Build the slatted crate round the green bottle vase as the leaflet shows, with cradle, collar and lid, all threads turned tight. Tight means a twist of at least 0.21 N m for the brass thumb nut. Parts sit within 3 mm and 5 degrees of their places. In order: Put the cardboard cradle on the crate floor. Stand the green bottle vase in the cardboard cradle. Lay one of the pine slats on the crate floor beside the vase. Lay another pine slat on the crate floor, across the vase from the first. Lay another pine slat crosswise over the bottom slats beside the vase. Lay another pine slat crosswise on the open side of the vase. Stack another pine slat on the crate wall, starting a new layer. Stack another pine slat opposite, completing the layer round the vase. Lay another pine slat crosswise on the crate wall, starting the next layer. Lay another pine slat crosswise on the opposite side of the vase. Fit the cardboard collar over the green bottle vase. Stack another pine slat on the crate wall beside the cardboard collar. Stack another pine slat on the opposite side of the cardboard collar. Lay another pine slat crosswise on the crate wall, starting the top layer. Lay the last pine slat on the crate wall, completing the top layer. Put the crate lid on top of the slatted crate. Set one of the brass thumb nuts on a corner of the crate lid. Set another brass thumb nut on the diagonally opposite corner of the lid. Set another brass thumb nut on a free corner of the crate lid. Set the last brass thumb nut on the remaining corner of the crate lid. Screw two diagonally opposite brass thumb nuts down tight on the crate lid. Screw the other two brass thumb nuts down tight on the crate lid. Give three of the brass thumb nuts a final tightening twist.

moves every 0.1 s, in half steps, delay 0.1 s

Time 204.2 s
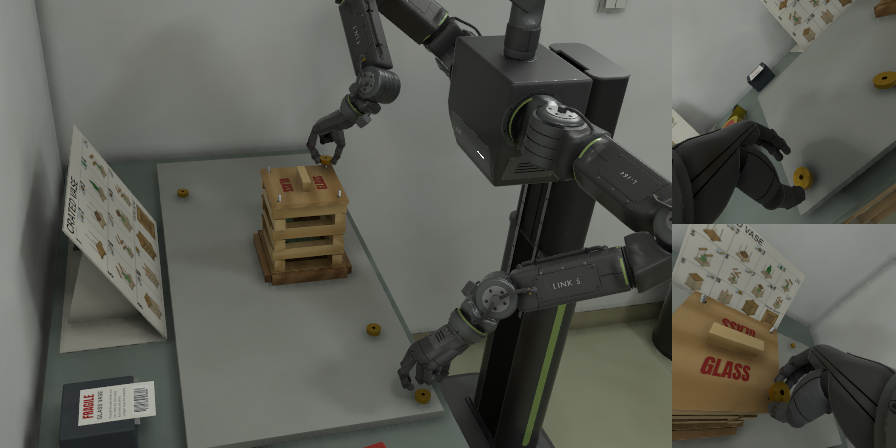C532 R506683605500600500404500527020t512523604i520555605m505556605r492535547l482535543e518593657 L552723483500600500597500525041t513487605i520434606m505433605r491467555l482467550e641644482

R502510503500502500500e510486476 L501548502e463492482
R502504503500518500500e519474460 L502534503e472494488
R503502505500536500500e521476449
R502502503500554500500
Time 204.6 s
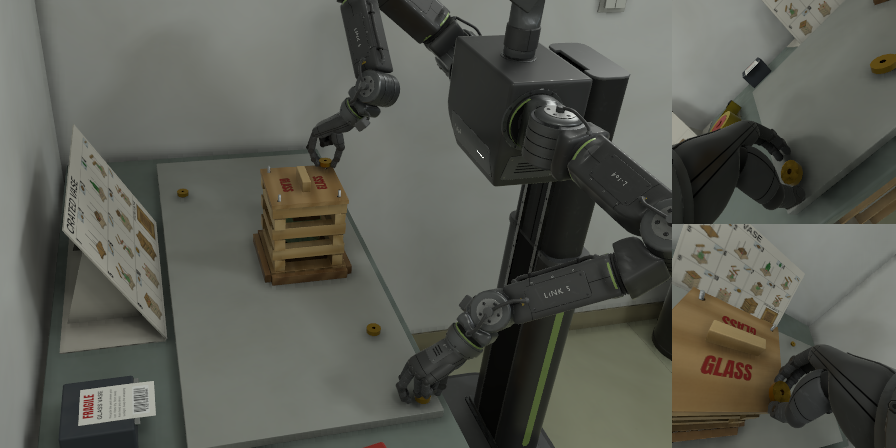C532 R506684605500600500406500533020t512523604i520555605m505556605r492535547l482535543e520589652 L552730483500600500597500525041t513488605i520434606m505433605r491467555l482467550e636643480

R502500503500566500500
R502500503500568500500e503502447
R503502505500562500500e513492445
R503502505500544500500
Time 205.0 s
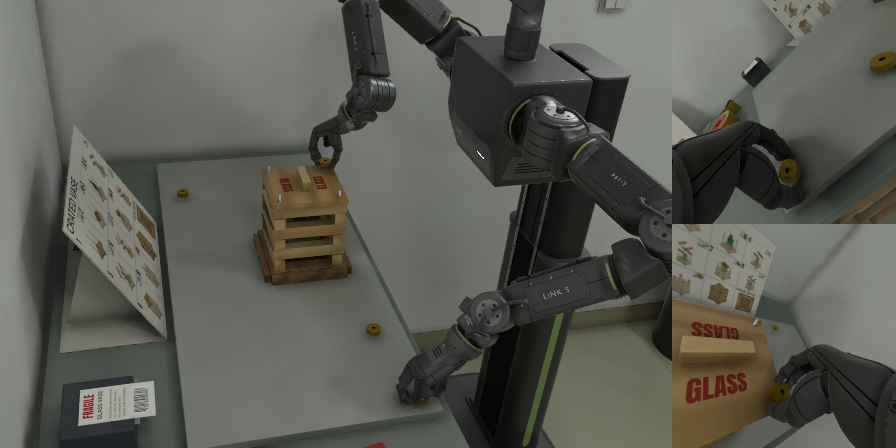C532 R506684605500600500422500563020t512523604i520555605m505556605r492535547l482535543e522588645 L552730483500600500597500525041t513488605i520434606m505433605r491467555l482467550e636643480

R503500505500526500500
R503500505500512500500
hold
hold
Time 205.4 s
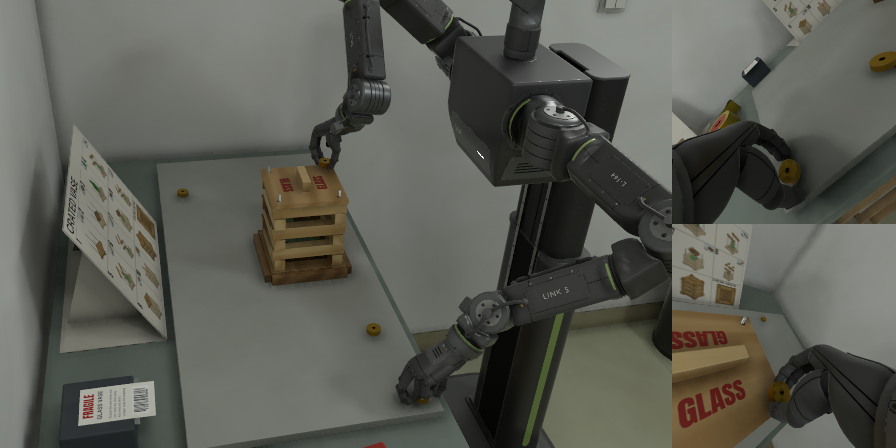C532 R506684605500600500430500571020t512523604i520555605m505556605r492535547l482535543e523588642 L552730483500600500597500525041t513488605i520434606m505433605r491467555l482467550e636643480

hold
R502498503
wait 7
Rt501510498i499495499m501494498 Lt500495500i500504500m500504500
Rt500503500i500498500m500498500 Lt500494500i500505500m500505500
Rt500499500i500501500m500501500 Lt500494500i500506500m500505500
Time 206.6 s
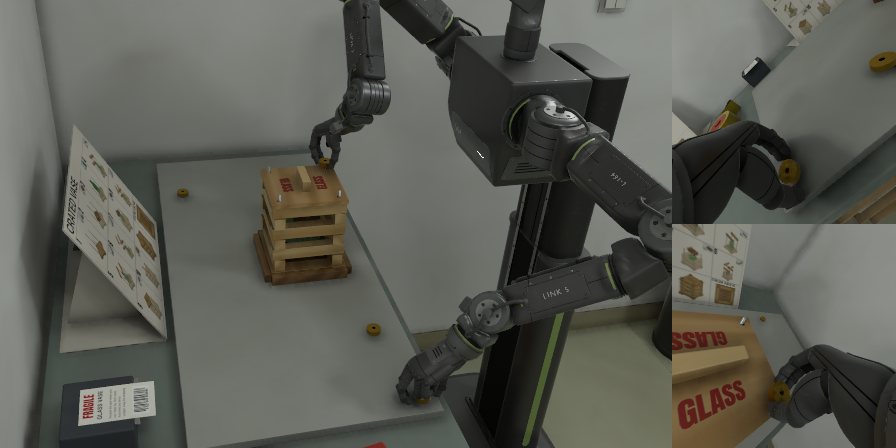C532 R506683605500600500430500571021t512523604i520555605m505556605r492535547l482535543e523588642 L552730483500600500597500525037t513485605i520436606m505435605r491467555l482467550e636643480

Rt500499500i500501500m499501500 Lt500495500i500506500m500505500
Rt500499500i500502500m500502500 Lt500496500i500506500m500505500
Rt500498500i500503500m500502500 Lt500496500i500506500m500505500
Rt500493500i500507500m500506500r500500501l500500501 Lt500495500i500506500m500505500
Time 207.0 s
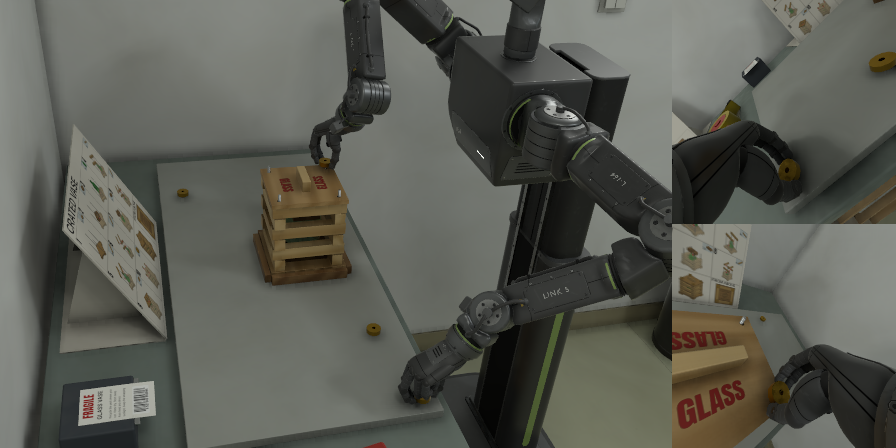C532 R506683605500600500430500571025t512521605i521558605m505558605r492535547l482535543e523588642 L552730483500600500597500525024t513480605i520443606m505442605r491467555l482467550e636643480

Rt500491500i499508500m500508500r500499503l500499503 Lt500500499i500502500m500505500
Rr500499506 Lt500495499i499503499m500502499
Rl501499504 Lt501488497i499505498m500504498r500500498l500500499
Rt501499500l500500503 Lt502482495i499507497m500505497l500500498
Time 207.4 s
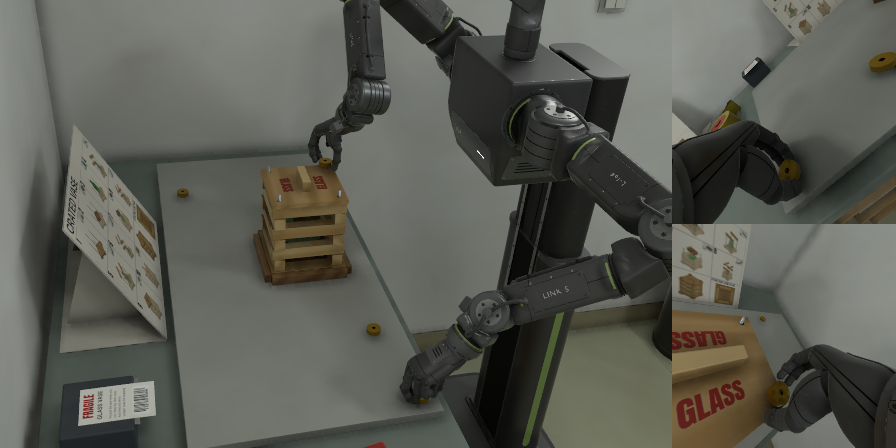C532 R506683605500600500430500571041t512512605i520565605m505566606r492534551l482534546e523588642 L552730483500600500597500525022t513480605i520446606m505444606r491467555l482467550e636643480

Ri500501500r500499502 Lt501484496i499507498m500506498r500500497
R501496502r500500502l500500501 Lt501485496i499508498m500508497l501500498
R502482503r500500502l501499502 Lr500500498l501500498
R497464507 L501492502r500500498
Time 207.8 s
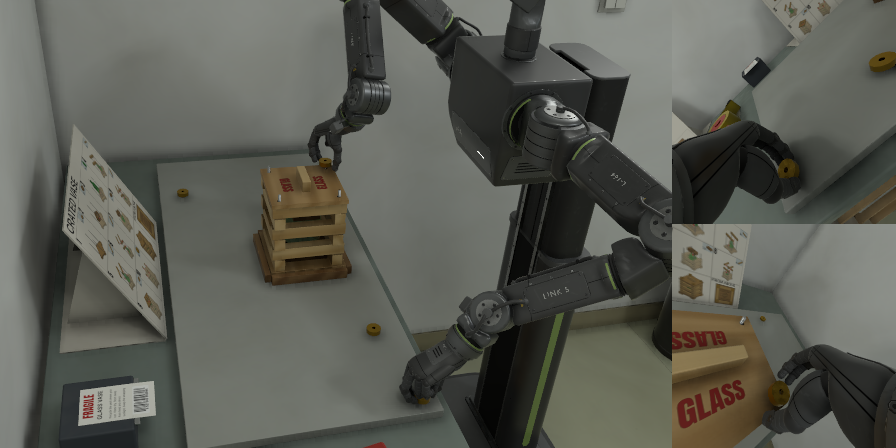C532 R506683605500600500430500571042t513512605i520566605m505566606r492534554l482533548e523587642 L552730483500600500597500525019t513477604i520446605m505444605r491467552l482467547e636643480

R477444516500496500500l500500501 L501474504
R450434530500492500500e529466553 L497452509r500500498l500500498e513484505
R418436544500486500500e529468563 L482426530
R393446556498480501500e519482570 L463410552
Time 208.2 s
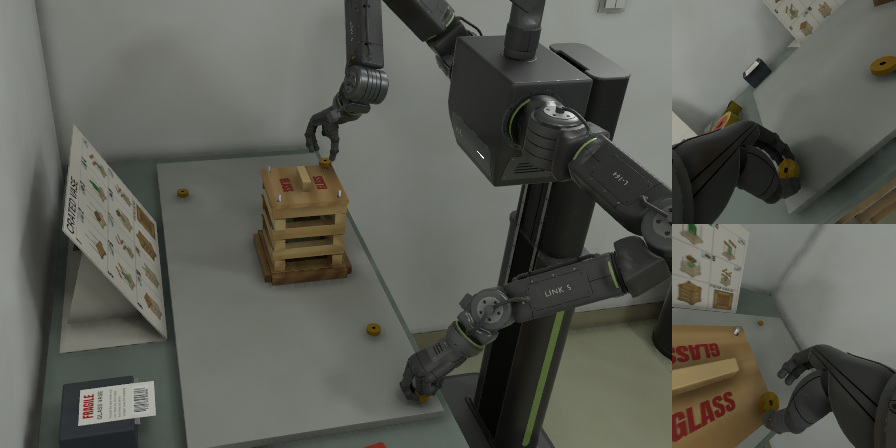C532 R501675607500600500428500570042t513512605i520566605m505566605r492534555l482533550e526583650 L552726483500600500597500525019t512477604i520446605m505444605r492467550l482467545e638642481

R376462563498478501500e497506580 L444404575t502485496r500499498l500499499
R367480567499476503500e479528582 L431408591
R363492569501476502500 L424412598
R362500571501476502500e466552574 L422414602
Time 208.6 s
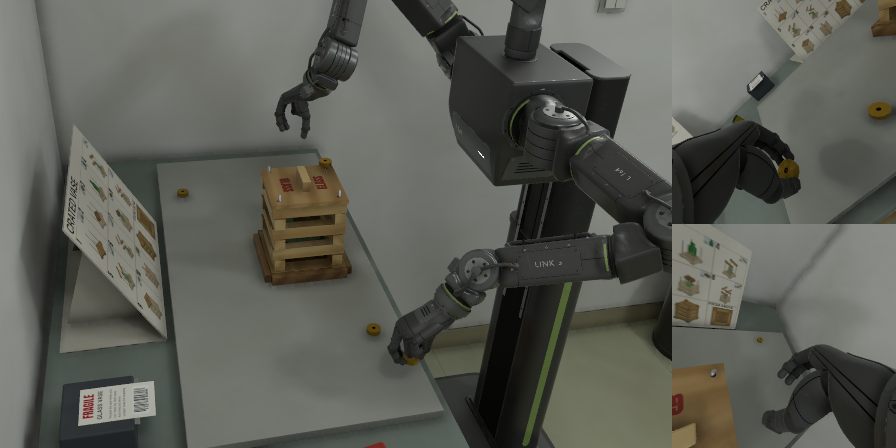C532 R483669616501600500421501561042t513512605i520567605m505566605r492534555l482533550e525585662 L543712494500600500597500525019t513477604i520446605m505444605r492466548l482466544e632641478

R363510569499476503500e460568573 L424416601r500499499l500499499
R366524570499476503500e451592577 L425416603
R374548567499476503500e446612573 L425416603
R380568565499478503500e446626563 L424416605
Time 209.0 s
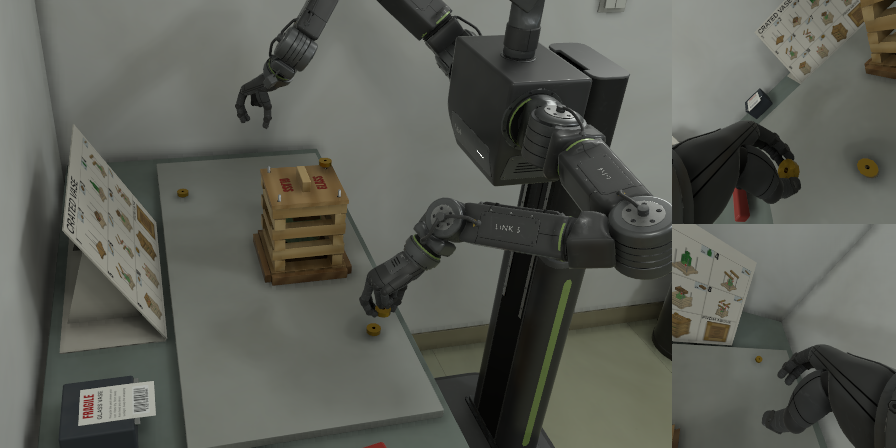C532 R461671626501600500413501550042t513512605i520567605m505566605r492534555l482533550e518597674 L531699509500600500597500525019t513477604i520446605m505444605r492465548l482465543e614640474

R393592559499482503500e450634551 L423418606e346458506
R404608554501484504500e456640538 L421420605e344450520
R412618548501486504500e464640525 L419428609e340436535
R418624547499486503500e470628509 L417438613e342420553
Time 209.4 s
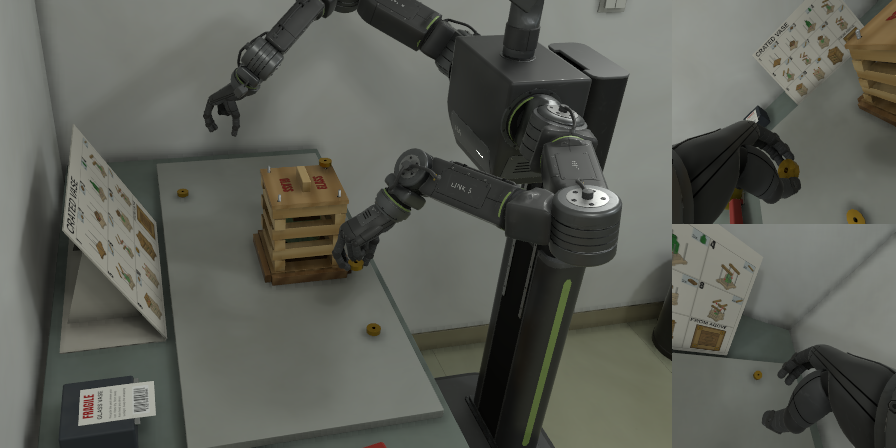C532 R444684634501600500409501540042t513512605i520567605m505567605r492534555l482533550e511617681 L518686525500600500597500525019t513477604i520446605m505444605r492465547l482465543e590633476

R420626545499486503500 L415452617e345406575
R421626544499486503500 L412466616e353402593
R423624543499486503500 L411480617e364416606
R427618538499486503500 L409488618e375428615
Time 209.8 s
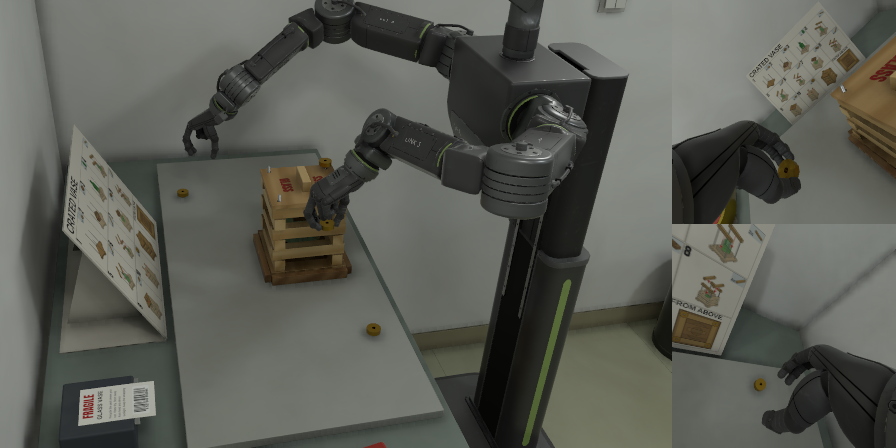C532 R431704641501600501406501534042t513512605i520567605m505567605r492534555l482533550e507633678 L504679543500600500597500525019t513477604i520446605m505444605r492465547l482465543e566619488

R438602533499488503500 L411494617e386452620
R452578526 L416496614e399474615
R471548515499494506500 L429498597
L446498576
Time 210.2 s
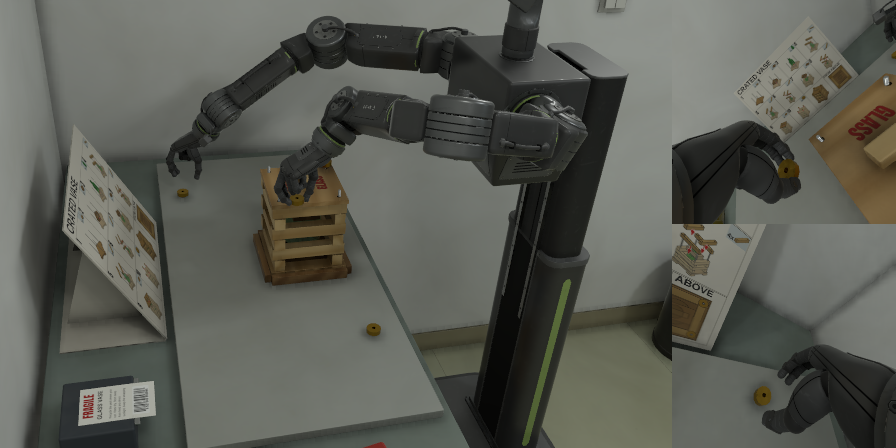C532 R421719646501600500404501528042t513512605i520567605m505567605r492534555l482533550e505644671 L490678561501600500597499525019t513477604i520446605m505444605r492465547l482465543e550612506

L468500546
R503502498 L486500522
hold
hold
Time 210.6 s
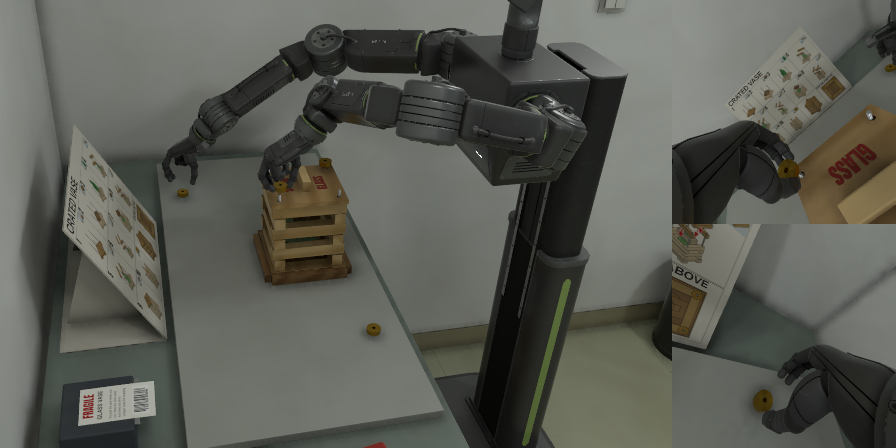C532 R420721647499600500404499527042t513512605i520567605m505567605r492534555l482533550e505645671 L484678569500600500597500525019t513477604i520446605m505444605r492465547l482465543e545613512

hold
hold
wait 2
R505496497 L505498497
L504498495
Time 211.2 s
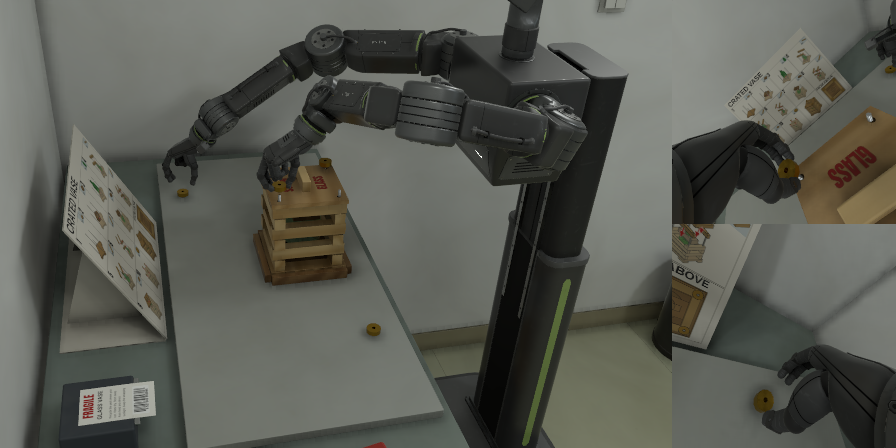C532 R420721646499600500404499527042t513512605i520567605m505567605r492534555l482533550e505645671 L484679569500600500597500525019t513477604i520446605m505444605r492465547l482465543e545613511

R505496497 L504498495
hold
L503500498
hold
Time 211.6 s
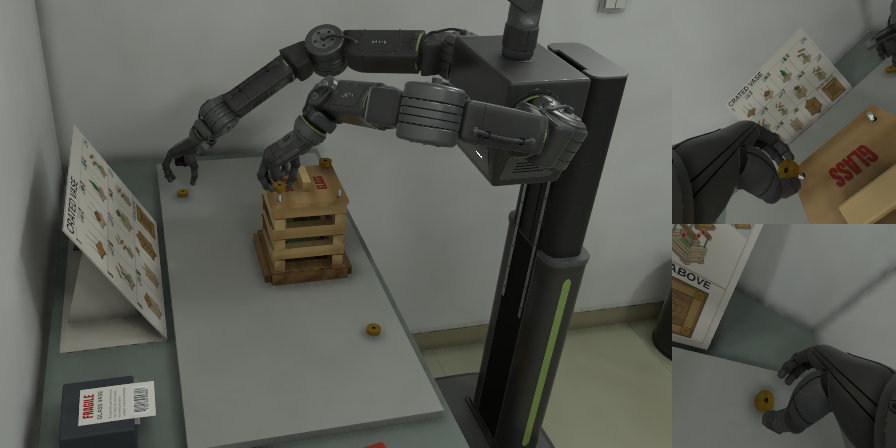C532 R420721646499600500404499527042t513512605i520567605m505567605r492534555l482533550e505645671 L484679568500600500597500525019t513477604i520446605m505444605r492465547l482465543e546613511

hold
L503504501
L504510502
L504516502
L504518502
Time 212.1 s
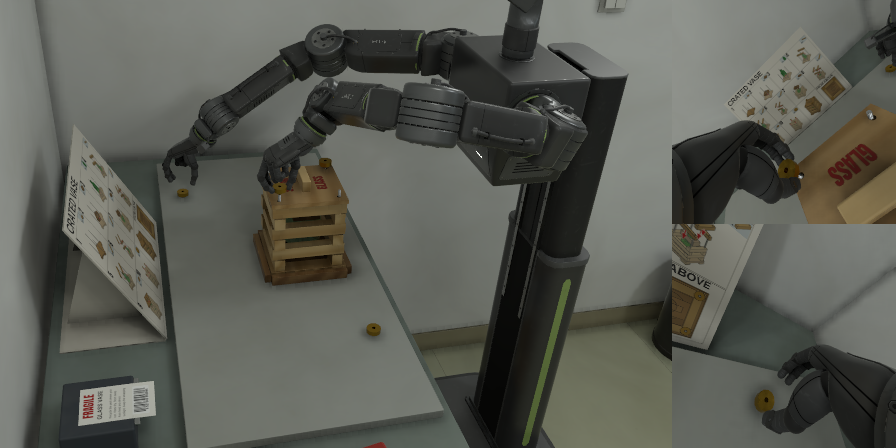C532 R420721646499600500404499527042t513512605i520567605m505567605r492534555l482533550e505645671 L484680568500600500597500525019t513477604i520446605m505444605r492465547l482465543e545614511

hold
L504506499
hold
hold
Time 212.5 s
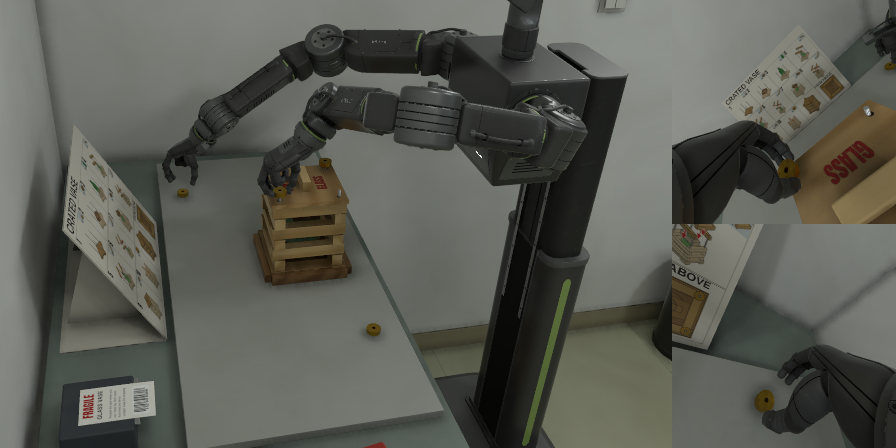C532 R420721646499600500404499527042t513512605i520567605m505567605r492534555l482533550e505645671 L484682568500600500597500525019t513477604i520446605m505444605r492465547l482465543e545615511

R503516498 L503504498
R503534498 L503510498
R503548498 L502512499
R504548499 L502508499500504500500
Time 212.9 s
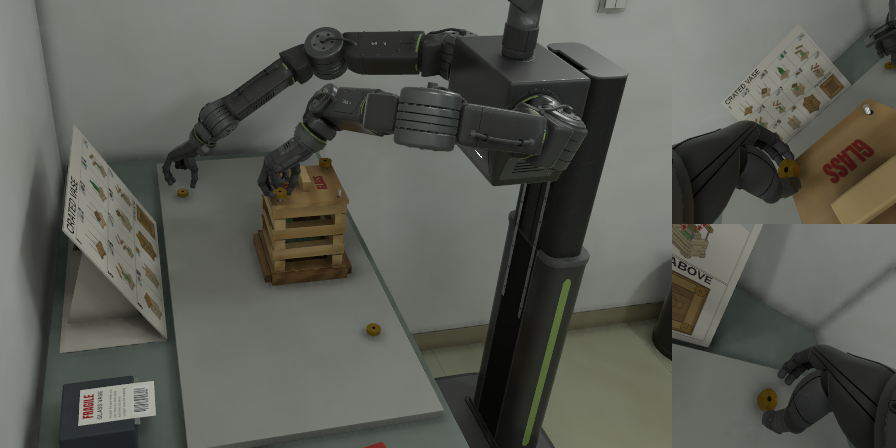C532 R420725646499600500404499527042t513512605i520567605m505567605r492534555l482533550e505648669 L484683568500600500597500525019t513477604i520446605m505444605r492465547l482465543e545616511

R504532499 L504504499500530500500e509502484
R504516499500500500500 L504500499500560500500
R506506498 L504500499500590500500
L504500499500608500500
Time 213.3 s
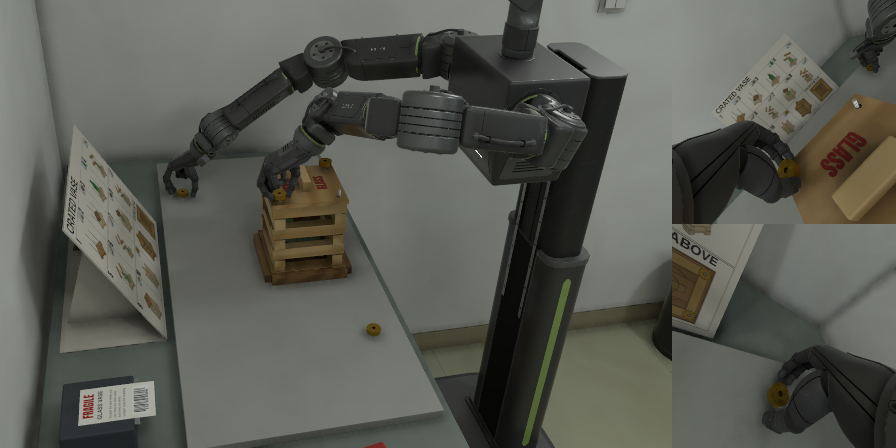C532 R420730646500600500404500527042t513512605i520567605m505567605r492534555l482533550e505651667 L484683568500600500600500501019t513477604i520446605m505444605r492465547l482465543e547616507

R504498499 L503500498501612502500e532518454
L503500498501604502500
L502498499502574503500
L502498499502542503500
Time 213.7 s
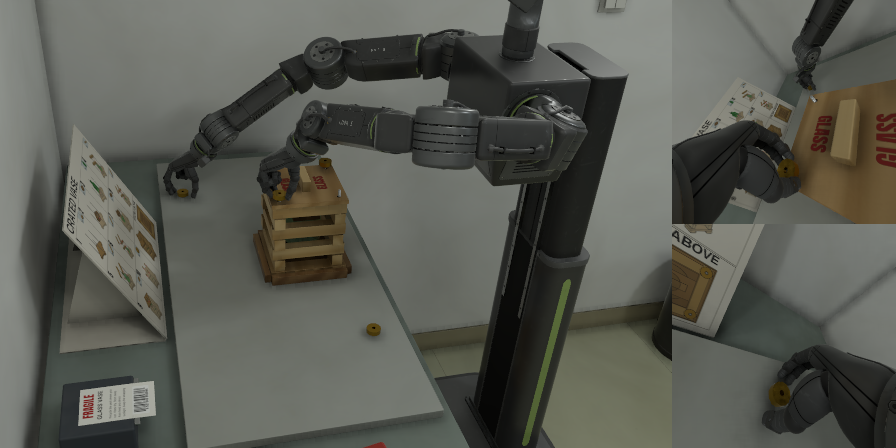C532 R420730646500600500404500527042t513512605i520567605m505567605r492534555l482533550e505652667 L484683568501600499586499449019t513477604i520446605m505444605r492465547l482465543e551619501

hold
hold
hold
hold
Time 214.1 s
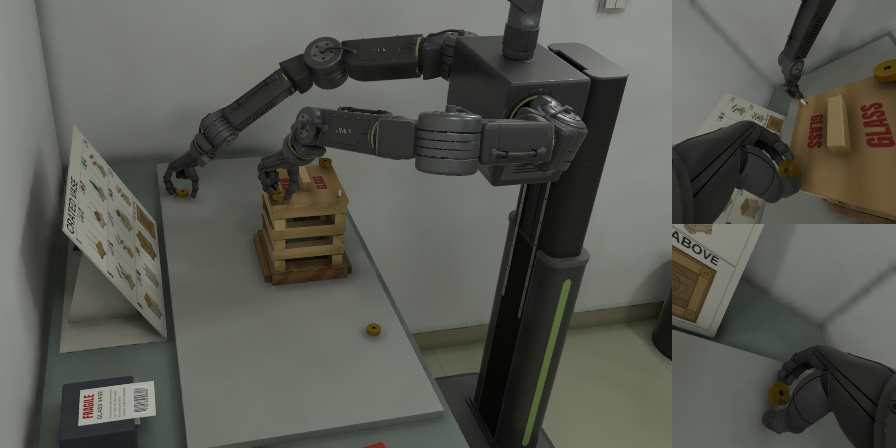C532 R420730646500600500404500527042t513512605i520567605m505567605r492534555l482533550e505652667 L484683568500600500582501442019t514477605i520446605m505445605r492465547l482465543e552619500

Rt500503500i500497500m500497500 Lt500489497i499506498m500506498r500499500
Rt500505500i500495500m500495500 Lt500496499i500502499m500502499
Rt500505500i500495500m500495500 Lt500501500i500499500m500499500r500501500
Rt500505500i500495500m500495500 L503500501t500501500i500499500r500501500
Rt500505500i500495500m500495500 Lt500501500i500498500m500498500
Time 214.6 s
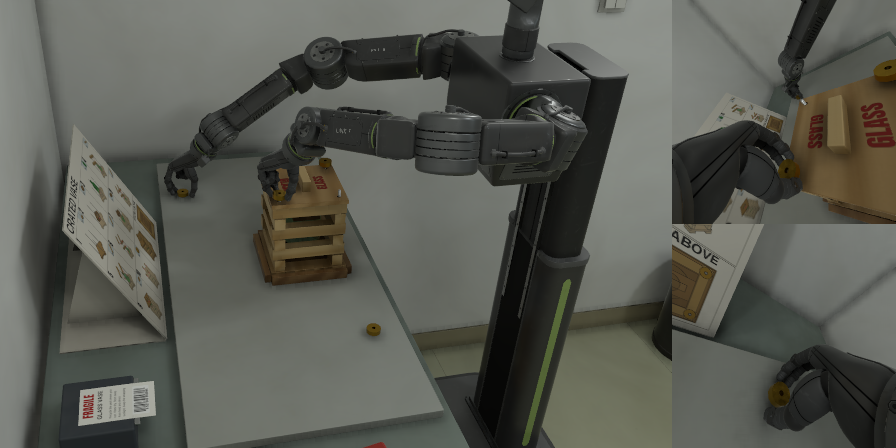C532 R420730646500600500404500527031t513517605i520561605m505561605r492534555l482533550e505652667 L484683568500600500582501442022t514479605i521445605m505443605r492466548l482465543e552619500

Rt500505500i500495500m500495500 Lt500502500i500497500m500497500
Rt500505500i500495500m500495500 Lt500505500i500493500m500494500r500500501l500501501
Rt500505500i500495500m500494500 Lt499509500i500490500m500491500r500502502l500500502
Rt499500500i500495500m500499500 Lt499507500m500493500r500501505l500502504
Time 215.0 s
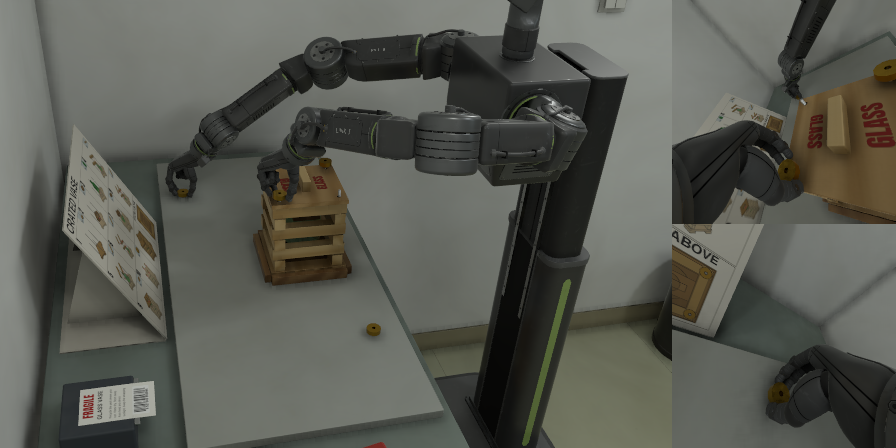C532 R420730646500600500404500527022t513521605i520556605m505556606r492534555l482533550e505652667 L484683568500600500582501442034t514484605i521438605m505437605r492466548l482465544e552620500

Rt500505499i500499500m500497499 Li499495500r500500504l500501502
Rt500511497i499497499m500495498r500500498l500500499 Lr500500502l501501504
Rt501517495i499495498m500492497l501500498 Lr500500502
Ri499494498r500500497 L502496499l501501503
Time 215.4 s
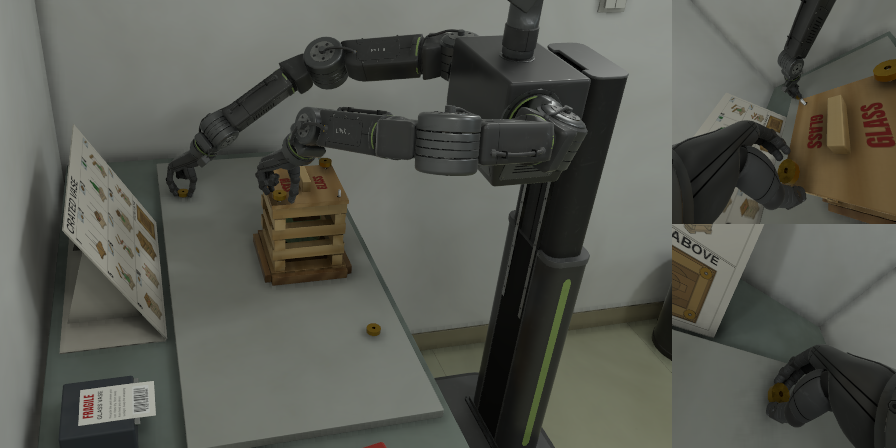C532 R420730646500600500404500527020t513523605i520555605m505556606r492534554l482533549e505652667 L484683568500600500582501442042t513488605i520433605m505433605r492467553l482467548e552620500

Rt501516495i499492498m500491496l501500498 L503482501r500500502l500500501
R504494499m500490496r500500498l500500498 L505466497500502500500l500500501
R504478499r500500498l500500498 L518458480500510500500r500500501
R508456497 L534458457500518500500
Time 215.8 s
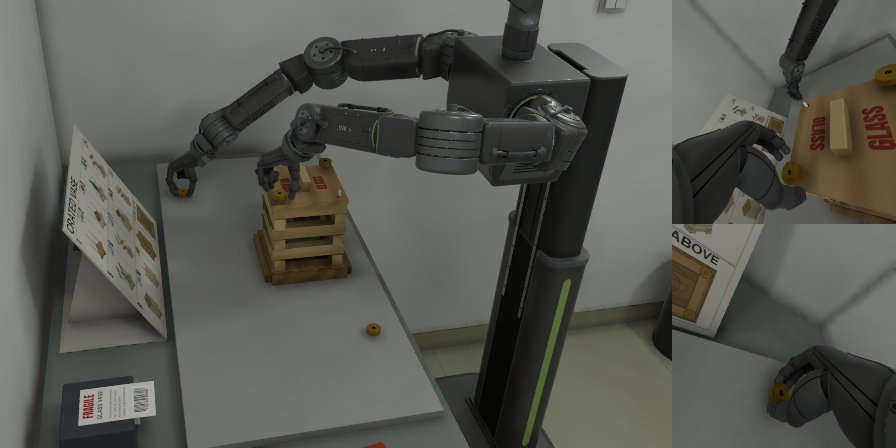C532 R420729646500600500404500527020t513523604i520554605m505556606r492534551l482533546e505651668 L485680568500600500581500441042t513488605i520433605m505433605r492467554l482467550e553618499

R520428484500496500500i499493498r499500498l500500498 L555468431500530500500r500499501
R536404471500492500500e504426541 L572482407500540500500e580528426
R556394454500486500500r500500498l500501498 L582492393500548500500e591538423
R570392443502482499500 L586500388502550499500
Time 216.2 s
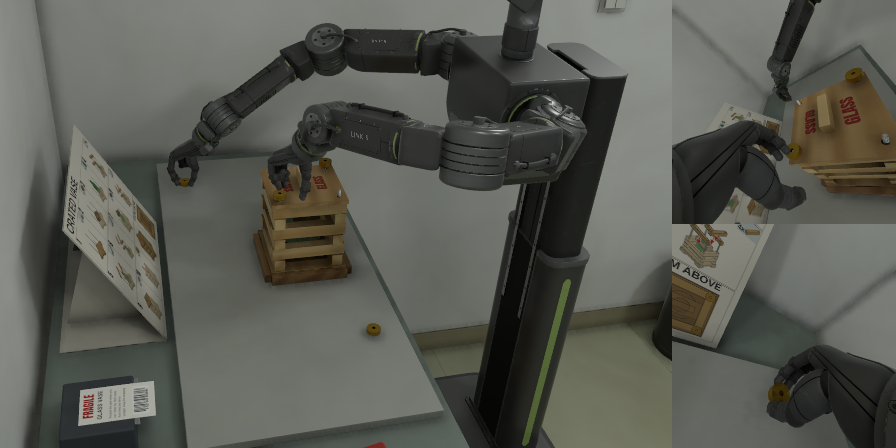C532 R423717642499600500403499524019t513523604i520554605m505556606r492534549l482534544e506641674 L494676556499600500569500428042t513488605i520433605m505433605r492466555l482467550e564621489

R580396436502480499500 L583510395502550499500
R583398433501480497500r500501499l500501499 L581522403501552497500
R583398433499478498500 L577540418499552498500
R582398432499478498500e517438522 L573556430499552498500
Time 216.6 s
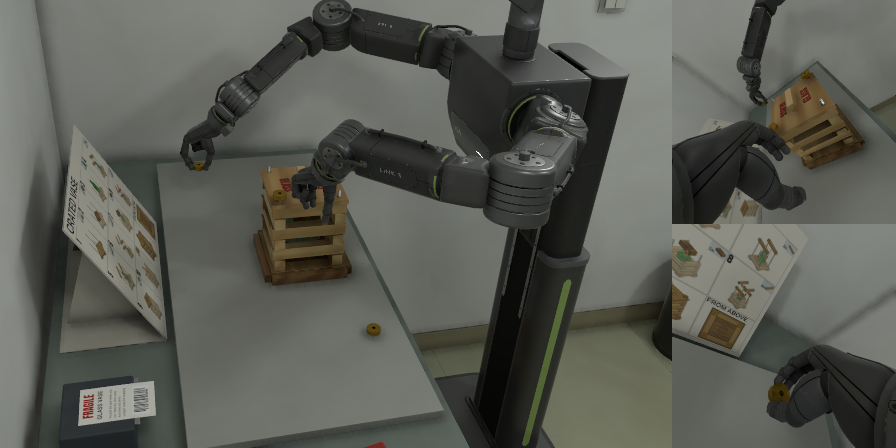C532 R435701632499600500401499513019t513523604i520554605m505556606r492534548l482535543e508630681 L506679540499600501547501412042t513488605i520433605m505433605r492466555l482467550e578629480

R582398432499478498500e517438515 L571574444499552498500
R583400431499478498500r499501499 L567586456499550498500
R588408427501476497500 L564598466499550498500
R595420423501476497500 L563602471500550500500e508536494
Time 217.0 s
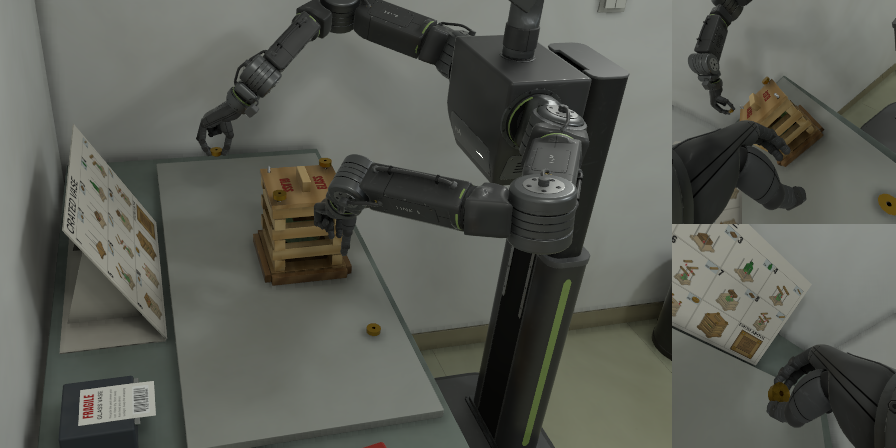C532 R448686622499600500400499502019t513523604i520554605m505556606r491535547l482535543e511621684 L516691532500600500521500402042t513488605i520433605m505433605r492466555l482467550e585636477

R600442417501474497500 L562606474500550500500
R607462412499472498500 L561606475500550500500
R609480411500472500500e495476472 L561606475500550500500
R605490413500472500500e491478462 L557600478500548500500
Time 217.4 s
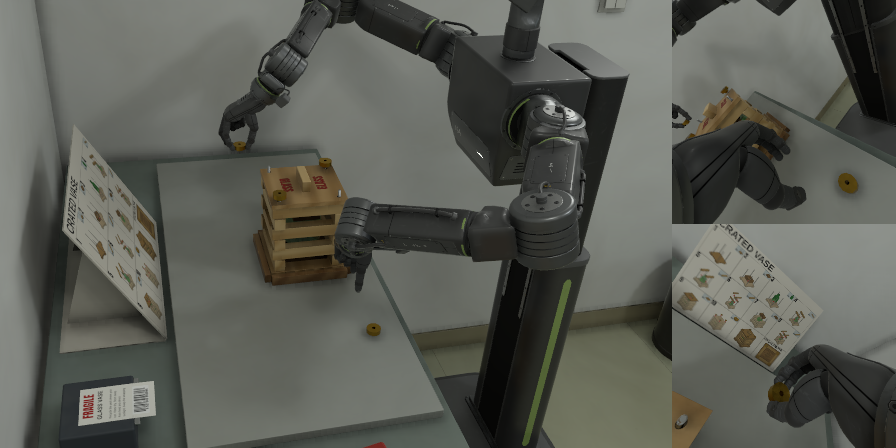C532 R463679608499600500401499488019t513523604i520554605m505556606r491535547l482535543e512616682 L525708528500600501495501400042t513488605i520433605m505433605r492466555l482467550e586642477

R592496425499476498500e491482462 L550586480500542500500
R571498441499480498500 L539566486500532500500
R546498464 L526542492499520498500
R526498482
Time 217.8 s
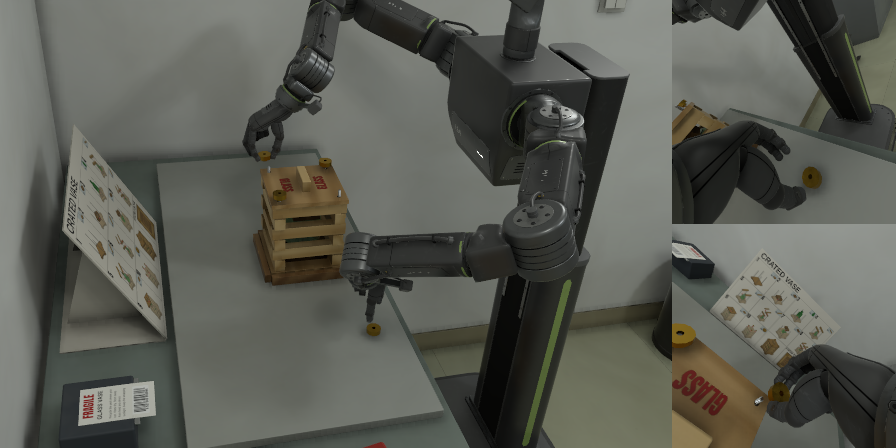C532 R475678598499600500403499476019t513523604i520554605m505556606r491535547l482535543e511614676 L532720525500600501475501403042t513488605i520433605m505433605r492466555l482467550e585646477

hold
hold
R503500501
hold
hold
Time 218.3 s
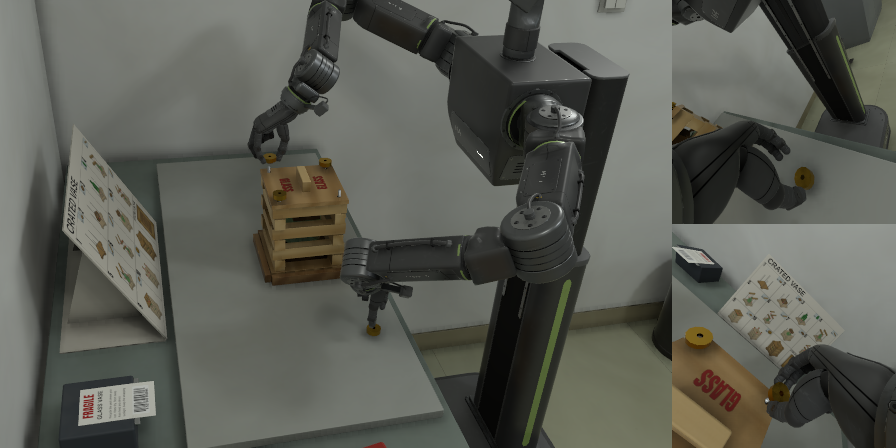C532 R477678597500600500403499475019t513523604i520554605m505556606r491535547l482535543e510614676 L533721525501600501474501404042t513488605i520433605m505433605r492466555l482467550e585646477

hold
R501498504
R501500504 L501498504
hold
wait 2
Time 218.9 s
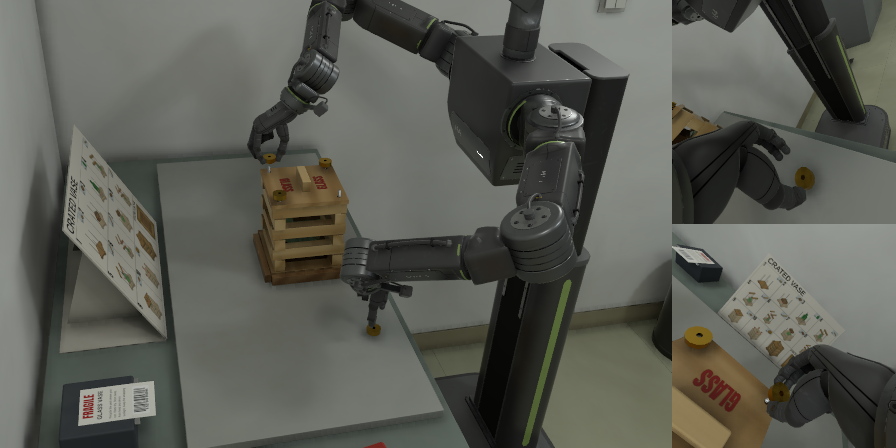C532 R476679597500600500403500475019t513523604i520554605m505556606r491535547l482535543e510614676 L533721525501600501474501404042t513488605i520433605m505433605r492466555l482467550e585646477

hold
R502500503
R504504502 L501498502
R504510502
R504514502
hold
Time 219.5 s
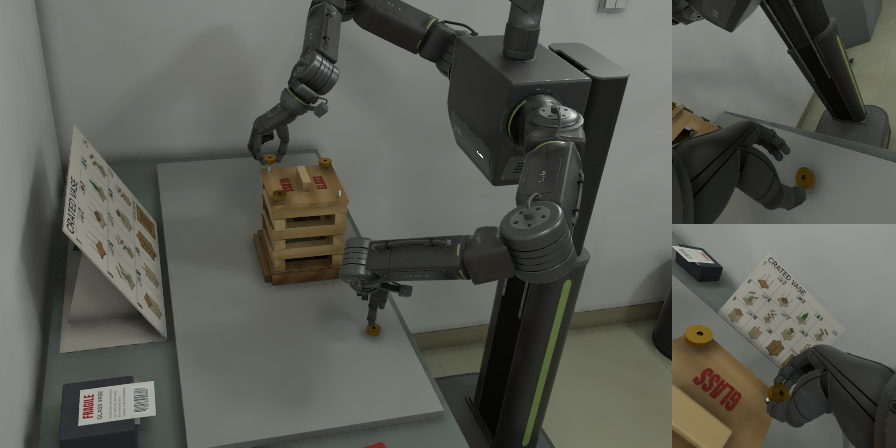C532 R477680597500600500403500475019t513523604i520554605m505556606r491535547l482535543e510615676 L532721525501600501474501404042t513488605i520433605m505433605r492466555l482467550e585646477

hold
R501502502
Rt502515496r500501500
hold
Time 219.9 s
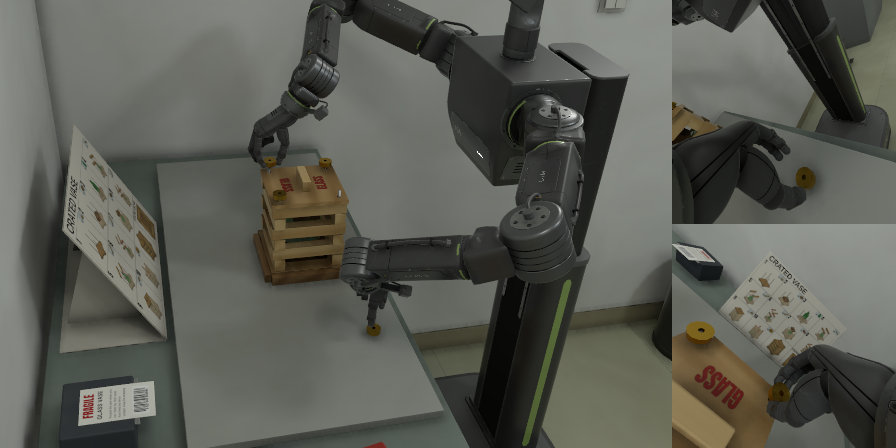C532 R477681597499600500403499475019t513523604i520554605m505555606r491535547l482535543e510615676 L532721525501600501474501404042t513488605i520433605m505433605r492466555l482467550e585646477

hold
R501494502
R501490502
R501488502
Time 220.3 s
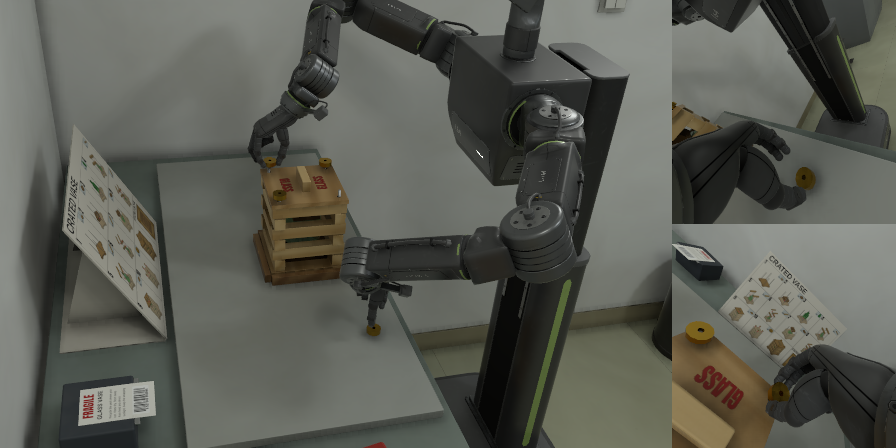C532 R477681597500600500403500475019t514523605i520554605m505555605r491536547l482535543e510615676 L532721525501600501474501404042t513488605i520433605m505433605r492466555l482467550e585646477

R500490500
hold
R500498500
R501506502t499516496m500492497
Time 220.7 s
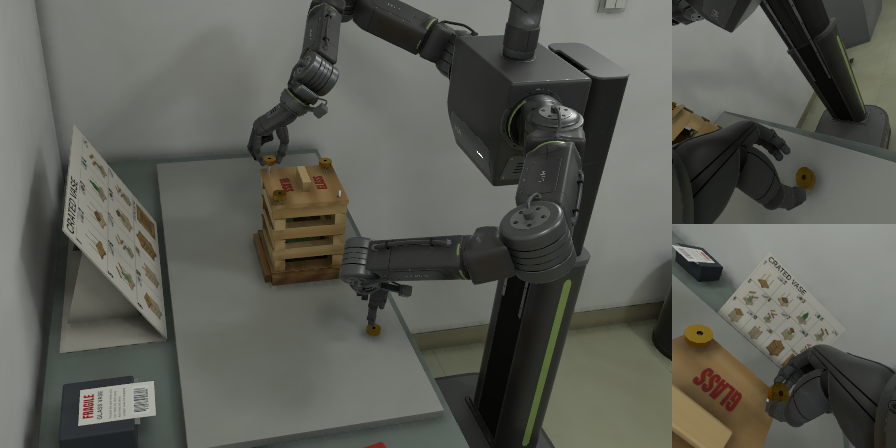C532 R476679597500600500403500475019t515522605i520554605m505555605r491536547l482535543e510614676 L532721525501600501474501404042t513488605i520433605m505433605r492466555l482467550e585646477

R501510502
R502510503
hold
hold
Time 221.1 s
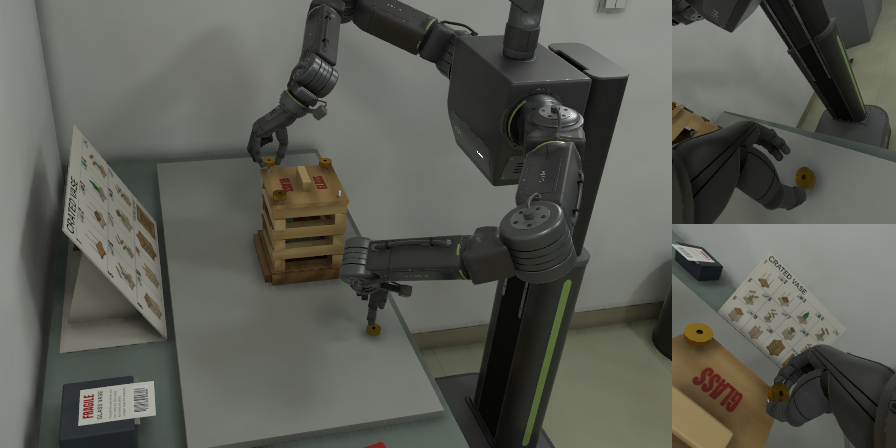C532 R476681597499600500403499475020t513522605i520554605m506555606r491536547l482535543e510615676 L532721525501600501474501404042t513488605i520433605m505433605r492466555l482467550e585646477

hold
hold
R501492502
R501488502
R501486502
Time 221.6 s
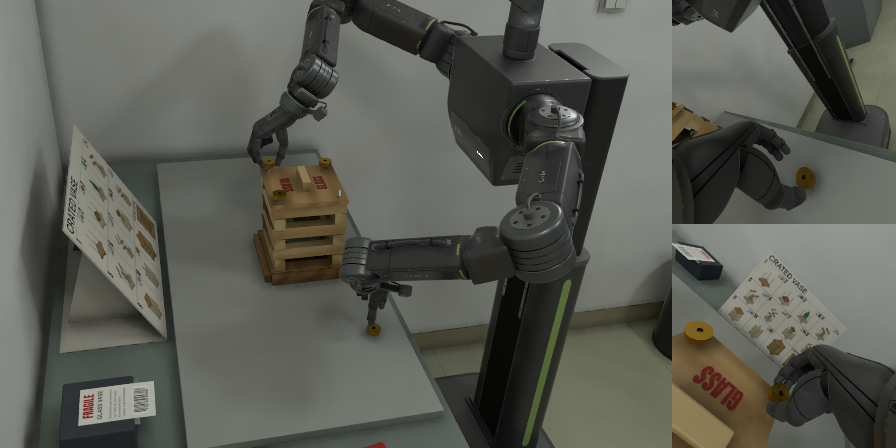C532 R476681597500600500403499475020t513523605i520554605m506555606r491536547l482535543e510615676 L532721525501600501474501404042t513488605i520433605m505433605r492466555l482467550e585646477

hold
hold
R502500503
R502506503
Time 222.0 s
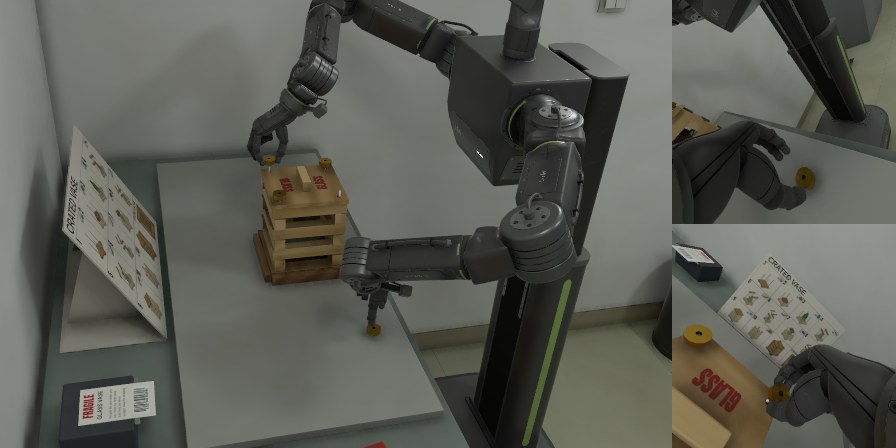C532 R476679597500600500403500475020t513523605i520554605m506555606r491536547l482535543e510615676 L532721525501600501474501404042t513488605i520433605m505433605r492466555l482467550e585646477

R504510502
hold
R503506501
hold
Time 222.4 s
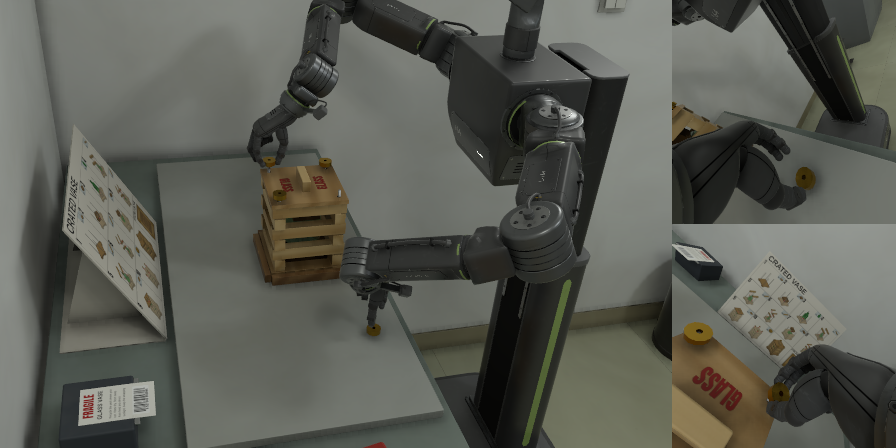C532 R476681597500600500403499475020t513523605i520554605m506555606r491536547l482535543e510615676 L532721525501600501474501404042t513488605i520433605m505433605r492466555l482467550e585646477

hold
hold
R501494502
R502488503t502516496
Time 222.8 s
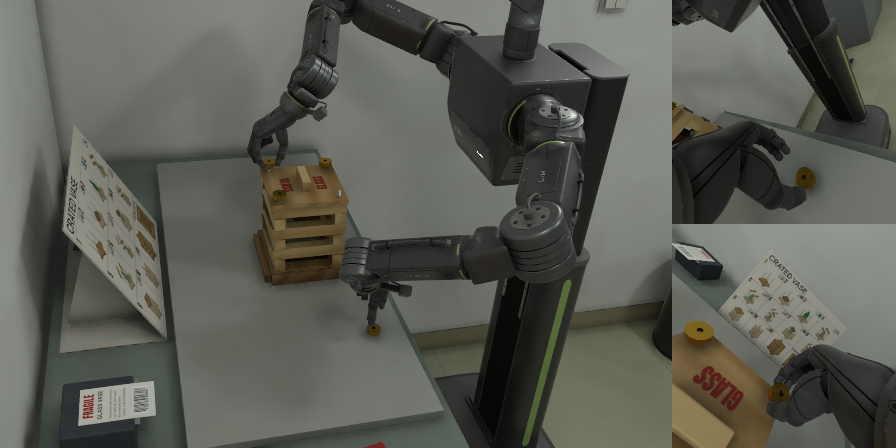C532 R476681597500600500403500475020t513523605i520554605m506555606r491536547l482535543e510616676 L532721525501600501474501404042t513488605i520433605m505433605r492466555l482467550e585646477

R502484503
R504484502
R501488502
R501492502
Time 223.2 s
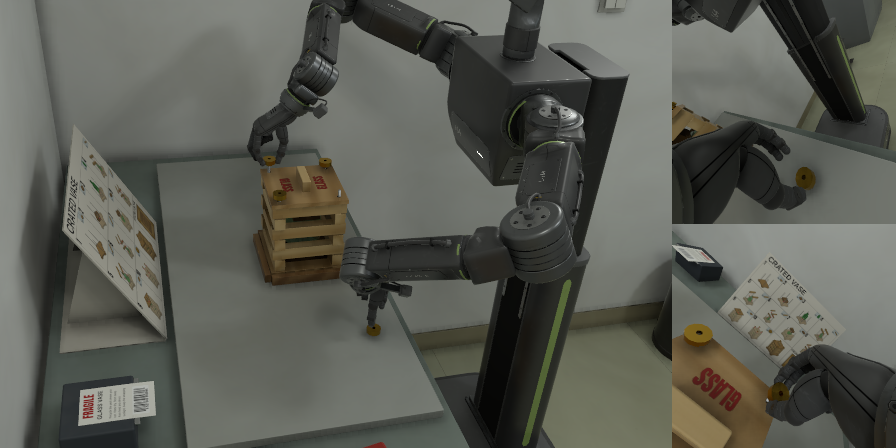C532 R476679597500600500403499475020t514523605i520554605m506555606r491536547l482535543e510615676 L532721525501600501474501404042t513488605i520433605m505433605r492466555l482467550e585646477

Re501492494
hold
hold
hold
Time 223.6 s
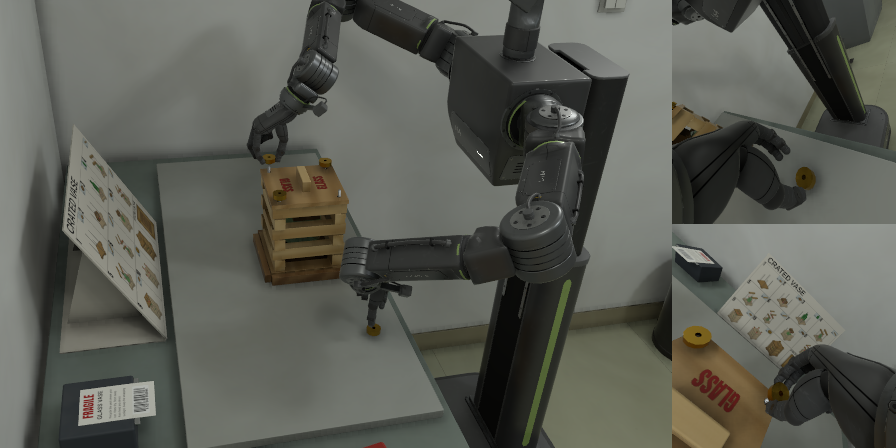C532 R476679597500600500403499475020t514523605i520554605m506555606r491536547l482535543e511614676 L532721525501600501474501404042t513488605i520433605m505433605r492466555l482467550e585646477

R501502502t500516495
R501508502
R501514502
R502516503
